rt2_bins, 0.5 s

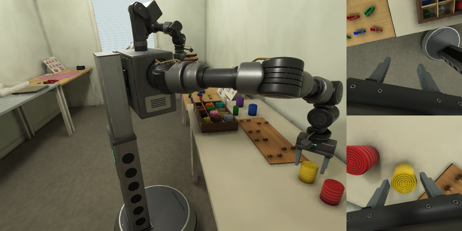R 464 -612 65, 0 0 -100, -37 93 0, 70. L 436 361 292, 0 0 -100, -75 -66 0, 62. Base. Camera -226 -941 571, 37 84 -41, 90 -43 -7

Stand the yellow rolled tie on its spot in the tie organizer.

0 128 128 133 128 128 128 142 128 128 128 128 128 128 112 128 128 128
